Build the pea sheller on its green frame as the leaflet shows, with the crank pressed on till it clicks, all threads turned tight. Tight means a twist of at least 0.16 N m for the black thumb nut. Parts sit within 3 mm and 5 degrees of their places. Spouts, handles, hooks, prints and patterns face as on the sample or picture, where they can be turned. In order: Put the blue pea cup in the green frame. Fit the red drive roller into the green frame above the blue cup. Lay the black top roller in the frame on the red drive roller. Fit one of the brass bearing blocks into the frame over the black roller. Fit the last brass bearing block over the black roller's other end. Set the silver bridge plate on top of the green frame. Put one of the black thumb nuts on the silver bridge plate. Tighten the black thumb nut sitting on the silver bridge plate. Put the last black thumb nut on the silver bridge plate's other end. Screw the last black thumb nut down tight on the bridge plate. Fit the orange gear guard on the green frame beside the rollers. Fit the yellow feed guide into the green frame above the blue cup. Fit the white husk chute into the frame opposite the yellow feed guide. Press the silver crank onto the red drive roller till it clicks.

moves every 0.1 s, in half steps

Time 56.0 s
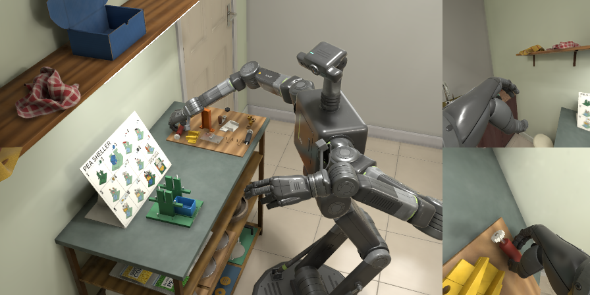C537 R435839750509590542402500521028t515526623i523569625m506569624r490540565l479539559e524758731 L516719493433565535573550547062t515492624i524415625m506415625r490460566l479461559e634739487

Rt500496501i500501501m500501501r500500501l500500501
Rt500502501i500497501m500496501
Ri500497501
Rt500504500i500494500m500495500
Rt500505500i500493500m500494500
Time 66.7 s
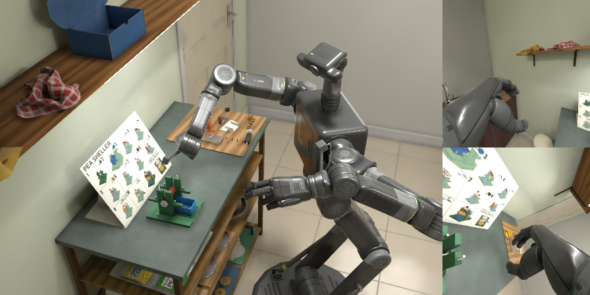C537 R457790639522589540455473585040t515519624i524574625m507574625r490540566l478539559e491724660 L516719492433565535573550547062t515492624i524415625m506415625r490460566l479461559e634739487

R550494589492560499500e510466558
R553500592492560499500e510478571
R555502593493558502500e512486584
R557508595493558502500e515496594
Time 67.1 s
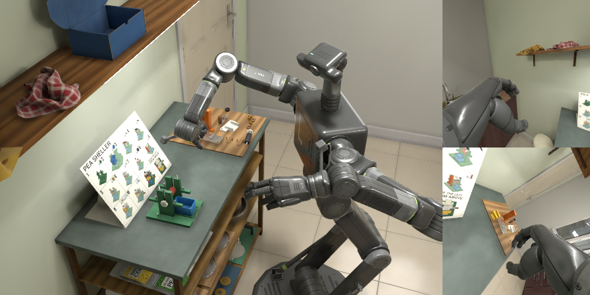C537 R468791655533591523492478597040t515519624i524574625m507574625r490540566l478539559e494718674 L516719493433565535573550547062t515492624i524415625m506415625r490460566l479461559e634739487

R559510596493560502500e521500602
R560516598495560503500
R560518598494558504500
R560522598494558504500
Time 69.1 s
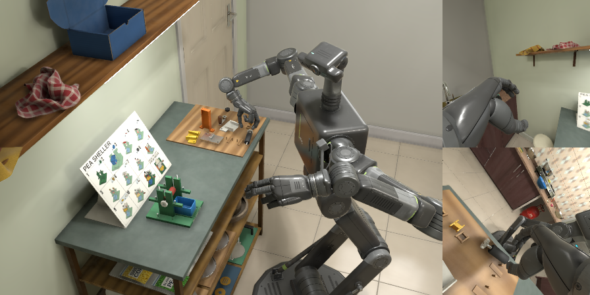C537 R518825729495597476598500478040t515519624i524574626m507574625r490540566l478539559e564750746 L517719493433565535573550547062t515492624i524415625m506415625r490460566l479461559e634740487

R509544516
R501528504500500500500
hold
hold
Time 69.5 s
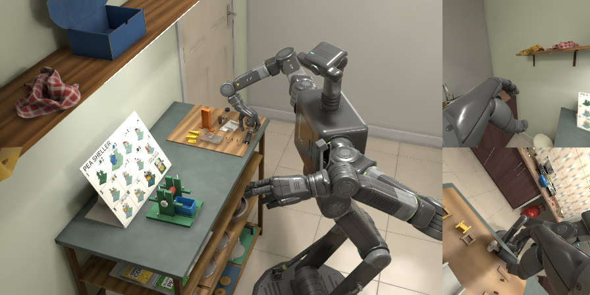C537 R519830730495597476598500478040t515519624i524574625m507574625r490540566l478539559e563750746 L516719493433565535573550547062t515492624i524415625m506415625r490460566l479461559e634739487

hold
hold
hold
R497500497
R496500494
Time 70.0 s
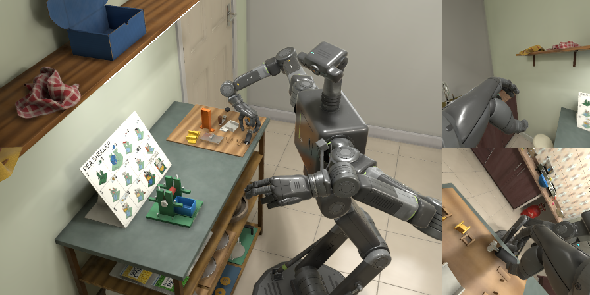C537 R519830730495597476598500478040t515519624i524574625m507574625r490540566l478539559e564750746 L517719493433565535573550547062t515492624i524415625m506415625r490460566l479461559e634739487

hold
hold
hold
R499508497
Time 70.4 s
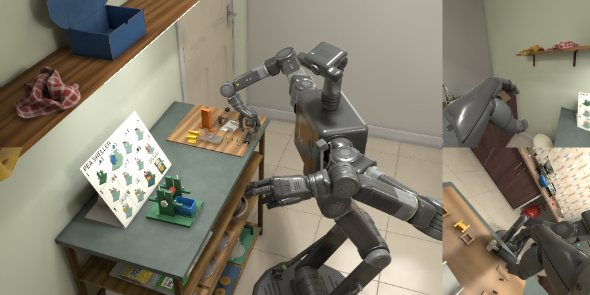C537 R519830730495597476598500478040t515519624i524574626m507574625r490540566l478539559e563750746 L517719493433565535573550547062t515492624i524415625m506415625r490460566l479461559e634739487

R497518497
R497528495
R497532495
R497532497
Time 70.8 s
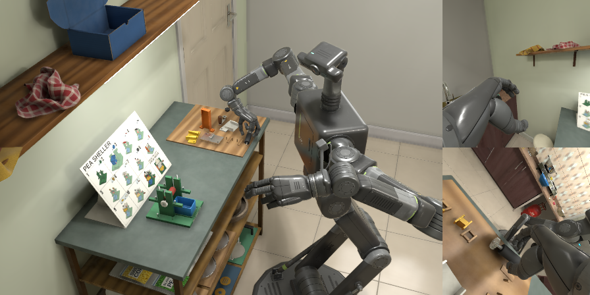C537 R519835729495597476598500478040t515519624i524574626m507574625r490540566l478539559e560749746 L517719493433565535573550547062t515492624i524415625m506415625r490460566l479461559e634739487

R499526497t500502500i500498500m500497500
R497518497t500505500i500497500m500498500
R499514497t500502500i500498500
Rt500505499i500497499m500497499r500500499
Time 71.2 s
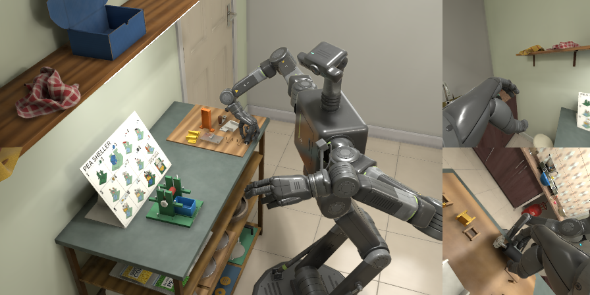C537 R519840728495597476598500478034t515523624i524571625m507572625r490540566l478539559e557749746 L517719493433565535573550547062t515492624i524415625m506415625r490460566l479461559e634739487

Rt500499500i499500500m500499500r501500500
Ri500501500r500500501
Rt499502501i500496501m500496501r500500501
hold
Rt500504500i500494500m500495500
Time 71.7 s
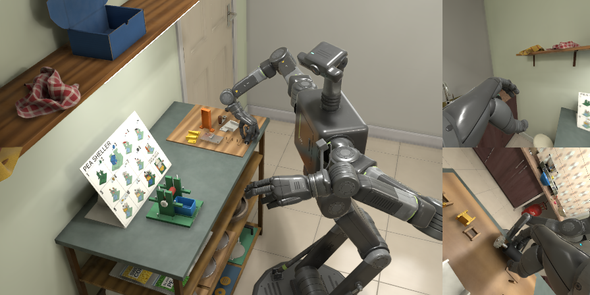C537 R519840729495597476598500478030t515524624i524569626m507569625r490540567l478539559e557749746 L517719493433565535573550547062t515492624i524415625m506415625r490460566l479461559e634740487

R498500499t500505500i500493500m500494500
Rt500505500i500493500m500494500
Rt500499500i500498500m500497500
Rt501508498i499496498m500497498r500500499
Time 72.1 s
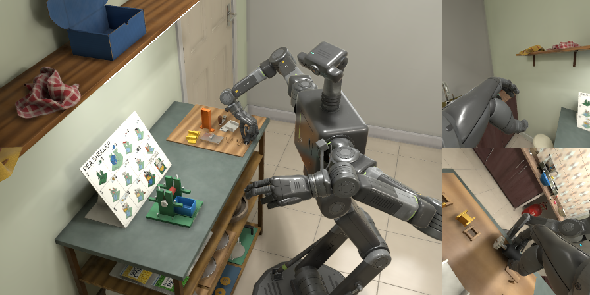C537 R519839728495597476598500478023t515525625i524563626m507563626r490540567l478539559e557749746 L517719493433565535573550547062t515492624i524415625m506415625r490460566l479461559e634739487

Rt502518495i499493497m499494497r500500497l501501498
Rt502524492i498490496m499491495
Rt502522493m499491496r500500497l501501497
Rt502522493i498488496m500490496r500500497
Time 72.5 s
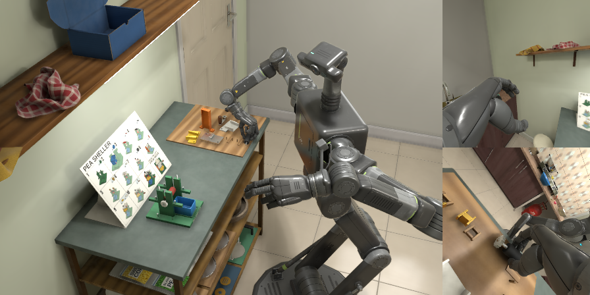C537 R518840729495597476598500478020t515528624i523563625m506563625r490540564l479540557e557749745 L517719493433565535573550547062t515492624i524415625m506415625r490460566l479461559e634739487

Rr500500497l500500498
Rr500500497l500500498
hold
Rr500500497l500501498
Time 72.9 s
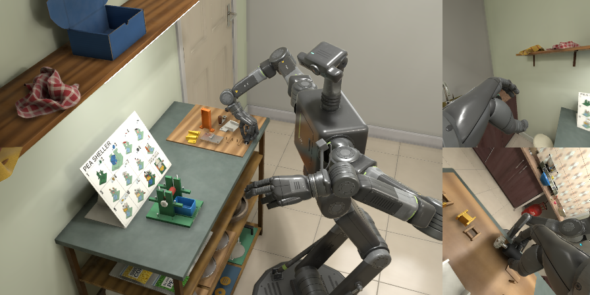C537 R518840729495597476598500478020t515528624i523563625m507563625r490540560l479540554e557749745 L517719493433565535573550547062t515492624i524415625m506415625r490460566l479461559e634740487

R498496499
R498486499r500501497l500501498
R499472497
R496450494
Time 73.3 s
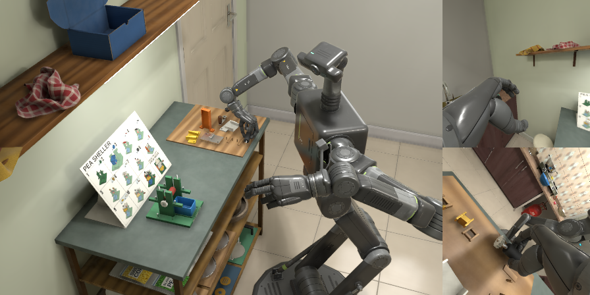C537 R518836728495597476598500478020t515528624i523563625m507563625r491541557l478541552e559749746 L517719493433565535573550547062t515492624i524415625m506415625r490460566l479461559e634740487

R490432486498498499500i499489497r499501499l500501499
R477420469498488499500
R463418452500474500500
R456430443500458500500r500502499
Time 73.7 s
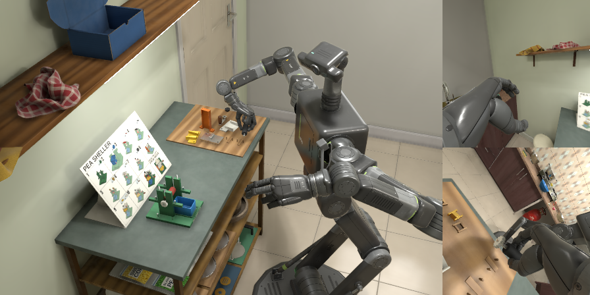C537 R514821722497597475599500489020t515528624i524563626m507563625r490542556l478542551e560749746 L517719493433565535573550547062t515492624i524415625m506415625r490460566l479461559e634739487

R456448443500448500500
R458458444501444498500
R455460439500442500500
R452462435500442500500
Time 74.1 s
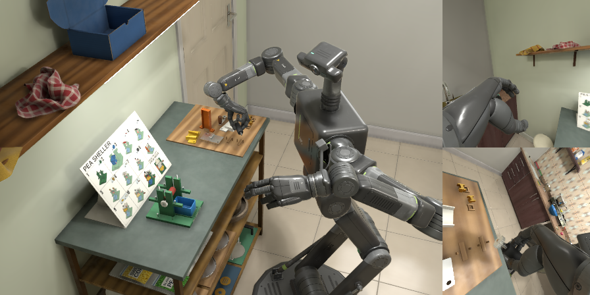C537 R506813711507597476596500527020t515528624i524563626m507563625r490543556l478542551e547747743 L516719493433565535573550547062t515492624i524415625m506415625r490460566l479461559e634739487

R448464430498444499500
R445466425500444500500e405476457 Le502502501
R443466419500442500500e403472448
R441468419500442500500e403462438
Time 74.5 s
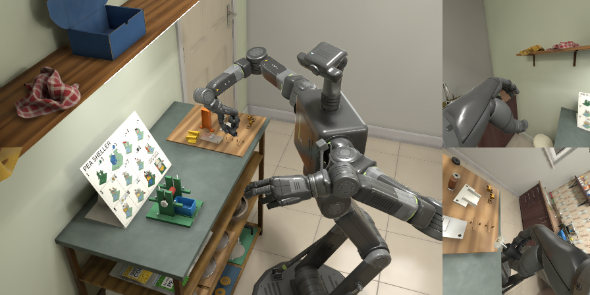C537 R497807698514597479582500558020t515528624i524563626m507563625r490543556l478542551e529743735 L517719493433565535573550547062t515492624i524415625m506415625r490460566l479461559e634740487

R440470416498444499500e406452428
R438472414500444500500e410438417
R438474414500444500500e417442409
R437476411500444500500e426454406
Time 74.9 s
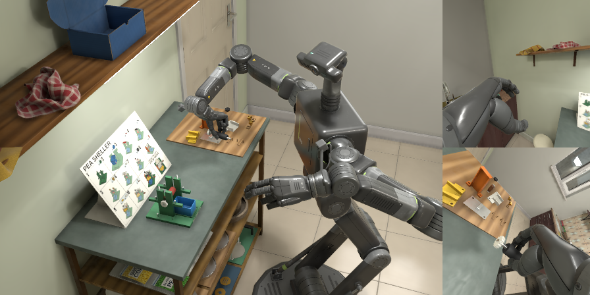C537 R484801680522597488550500587020t515528624i524563626m507563625r490543556l478542551e511733720 L516719493433565535573550547062t515492624i524415625m506415625r490460566l479461559e634740487

R437478411500444500500e436452400
R437482411500442500500e443462399
R437482411499442502500e453472402
R438486409498444499500e461476402
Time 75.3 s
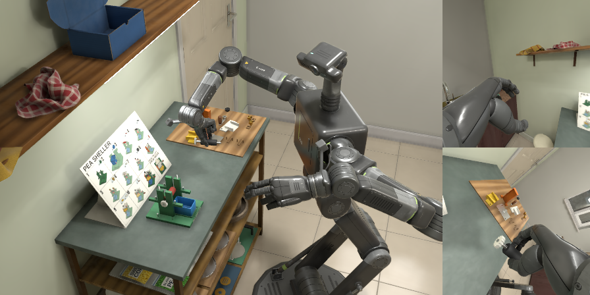C537 R473798664526597496517499599020t515528624i524563626m507563625r490543556l478542551e499725700 L516719493433565535573550547062t515492624i524415625m506415625r490460566l479461559e634740487

R439486412498444499500e470472401
R438486414499442502500e477476406
R441490417499442502500e482488416
R445494420499444502500
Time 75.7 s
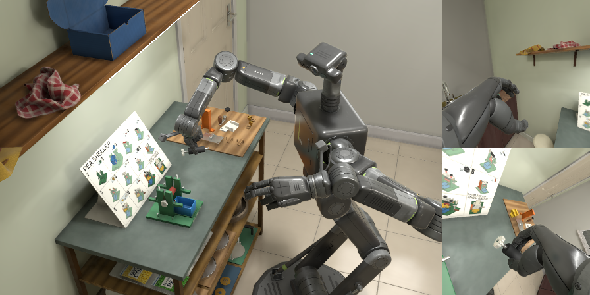C537 R460795645525597507474500597020t515528624i524563626m507563625r490543556l478542551e494721681 L516719492433565535573550547062t515492624i524415625m506415625r490460566l479461559e634740487

R446496421498444499500
R448500423498444499500
R449500426499442502500
R453504432499442502500
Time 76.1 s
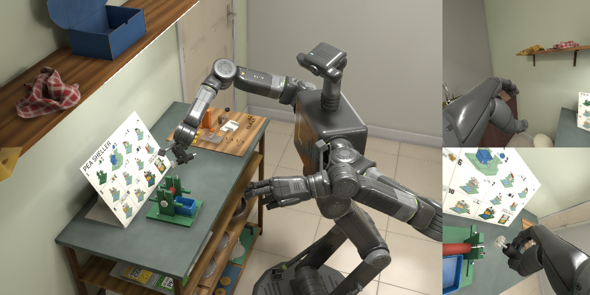C537 R449795630521596516439500579020t515528624i524563626m507563625r490543556l478542551e492722668 L516719493433565535573550547062t515492624i524415625m506415625r490460566l479461559e634740487

R456506437499442502500
R460508442498444499500
R461510447497444501500
R464516450497446501500
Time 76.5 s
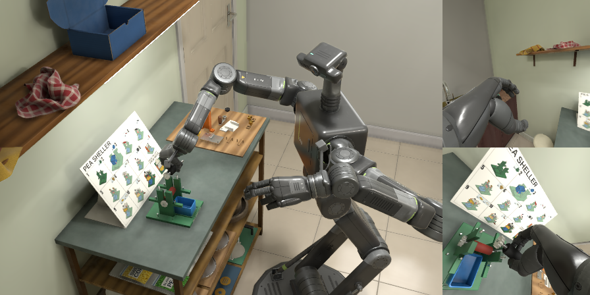C537 R441797618513596523414500551020t515528624i524563626m507563625r490543556l478542551e491724662 L516719493433565535573550547062t515492624i524415625m506415625r490460566l479461559e634740487

R467520453499452502500
R472526459500470500500
R477532467500486500500
R486530480497496501500
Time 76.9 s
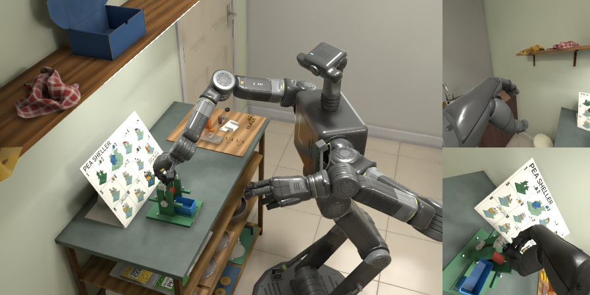C537 R436803610509596525406500534020t515528624i524563626m507563625r490543556l478542551e490728657 L516719493433565535573550547062t515492624i524415625m506415625r490460566l479461559e634740487

R492522493
hold
R499504504
R501498503500500500500
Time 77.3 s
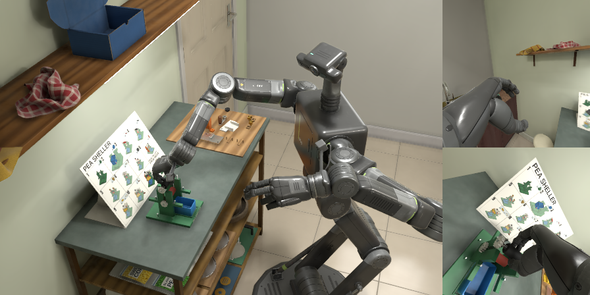C537 R435805610508597524406500533020t515528624i524563626m507563625r490543556l478542551e490730655 L516719493433565535573550547062t515492624i524415625m506415625r490460566l479461559e634740487

hold
hold
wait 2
R503498505
hold
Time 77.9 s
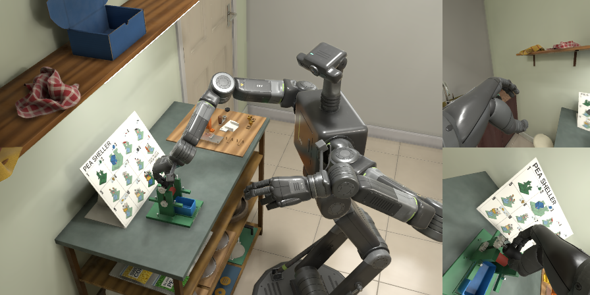C537 R435805610508597525406500533020t515528624i524563626m507563625r490543556l478542551e490730655 L516719493433565535573550547062t515492624i524415625m506415625r490460566l479461559e634740487

R503498505
hold
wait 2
R499500502498500499500
R501502503496500501500
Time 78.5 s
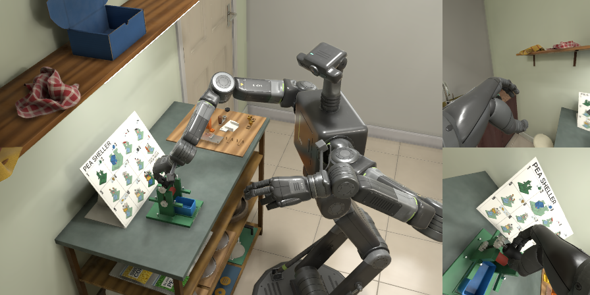C537 R435805610509597524406500533020t515528624i524563626m507563625r490543556l478542551e490730656 L516719492433565535573550547062t515492624i524415625m506415625r490460566l479461559e634740487

R501506503
R501508503
R501512503e497514501
R499512502e496522505
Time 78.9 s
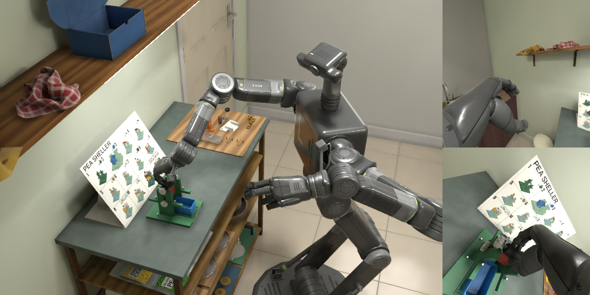C537 R435807610508597523406500533020t515528624i524563626m507563625r490543556l478542551e490731657 L516719493433565535573550547062t515492624i524415625m506415625r490460566l479461559e634740487

R501518503e496526507
R499522502e496528501
R501528503
R501530503
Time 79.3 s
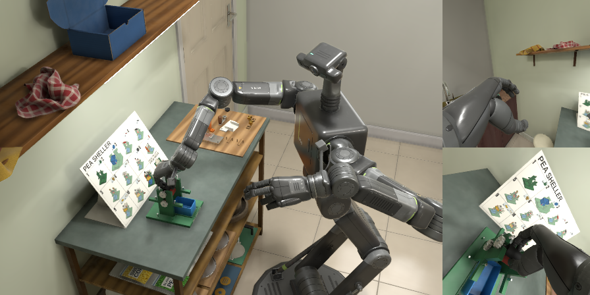C537 R435812610508597523406500533020t515528624i524563626m507563625r490543556l478542551e489736658 L516719493433565535573550547062t515492624i524415625m506415625r490460566l479461559e634740487

R502522501
R500516500
R499512502
R501510503
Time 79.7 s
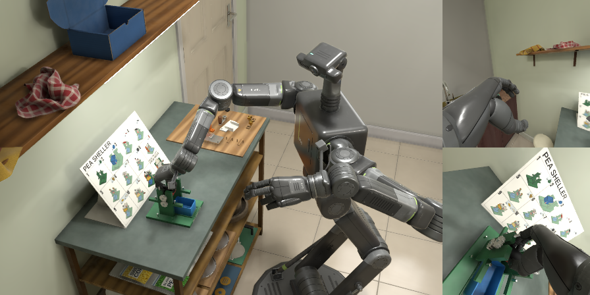C537 R435816610508597523406500533020t515528624i524563626m507563625r490543556l478542551e489739657 L516719492433565535573550547062t515492624i524415625m506415625r490460566l479461559e634740487

hold
hold
hold
R499500502t502517495i498491497m499493498
Rt501506499i499497499m500498499
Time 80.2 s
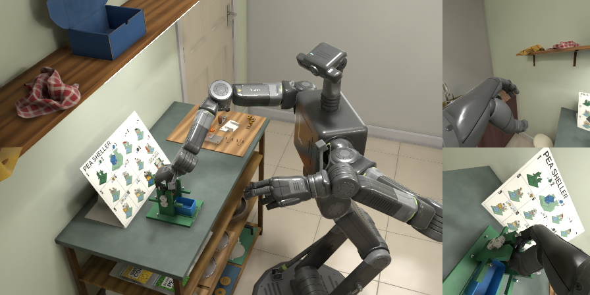C537 R435816610508597523406500533020t515528624i524563626m507563625r490543556l478542551e489739657 L516719493433565535573550547062t515492624i524415625m506415625r490460566l479461559e634740487

Rt500499500i500501500m500501500
R501498503t500499500m500501500
Rt500498500i500502500m500502500
Rt500498500i500502500m500502500
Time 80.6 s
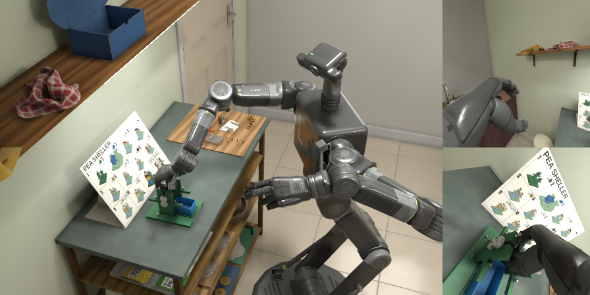C537 R435816610508597523406500533024t515526624i524565626m507565625r490543556l478542551e489739657 L516719493433565535573550547062t515492624i524415625m506415625r490460566l479461559e634740487

Rt500495500i500506500m500505500r500499501l500499501
Rt500497500r500499502l500500503
Rt500499500r500498506l500499504
Rr500499504l501498506
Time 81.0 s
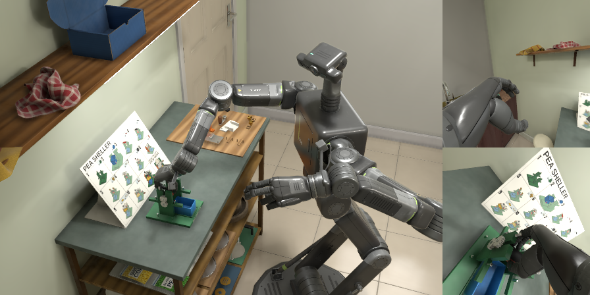C537 R435816610508597523406500533033t515522624i524570626m507570625r490542558l478542554e489739657 L516719493433565535573550547062t515492624i524415625m506415625r490460566l479461559e634740487

Rr500499507
Rr500499505l500500502
R499496502r500499503l500500502
R499488502r500500502
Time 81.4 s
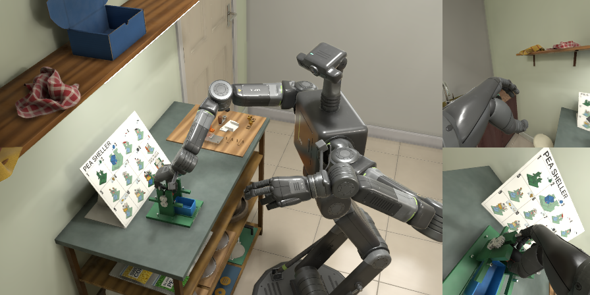C537 R435816610508597523406500533033t515523624i524571626m507570625r490540565l478540558e489739657 L516719493433565535573550547062t515492624i524415625m506415625r490460566l479461559e634740487

R500476500r500500501
R501460498l501499501
R499448497
R499450497
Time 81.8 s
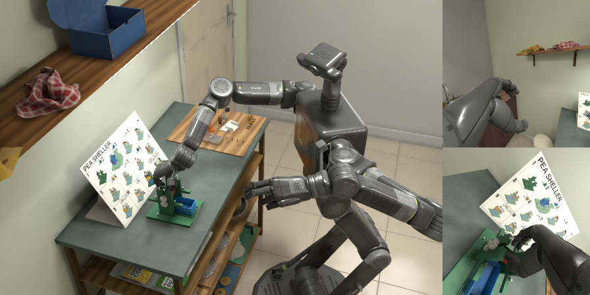C537 R435811610508597523406500533033t515523624i524571626m507570625r490540566l479539560e489735657 L516719493433565535573550547062t515492624i524415625m506415625r490460566l479461559e634740487

R500464500
R499480502
hold
hold
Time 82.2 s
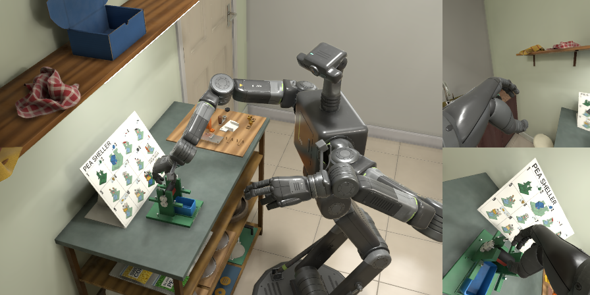C537 R435805609508597523406500533033t515523624i524571626m507570625r490540566l479539560e489733658 L516719493433565535573550547062t515492624i524415625m506415625r490460566l479461559e634740487

hold
hold
Rt500496501i499505501m499496498
Rt500486502i497517502m498483486
Rt500474501i494527500m499476470
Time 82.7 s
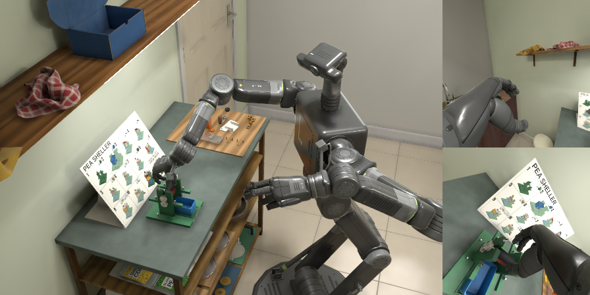C537 R435805609508597523406500533038t515518626i523578627m505563621r490540566l479539560e489733658 L516719493433565535573550547062t515492624i524415625m506415625r490460566l479461559e634740487

Rt500471498i493527497m501479457
Rt500479497i494517496
Ri497508497m501497484
Rm500500494
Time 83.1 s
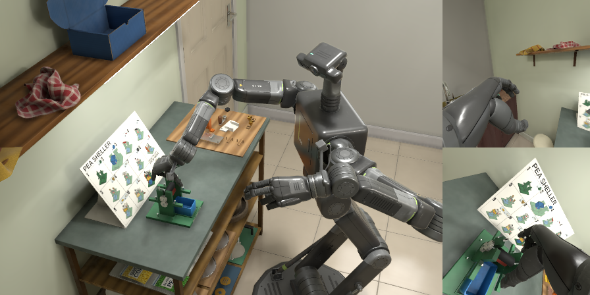C537 R435805609508597523406500533069t515489623i516604624m506542578r490540566l479539560e489733658 L516719493433565535573550547062t515492624i524415625m506415625r490460566l479461559e634740487

Rm500501496
Rm500501497
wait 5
R501496503t500502501i499499500
R503486505t500512502i499494501
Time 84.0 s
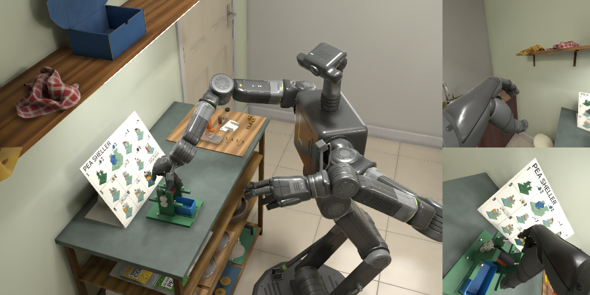C537 R435805609508597523406500533070t515488623i516602625m506543575r490540566l479539560e489733658 L516719493433565535573550547062t515492624i524415625m506415625r490460566l479461559e634740487

R506474508t500517501i500489500
R515464524500508500500
R526458541500518500500t500510500i500496499
R530464550501534498500t500511500i500494499
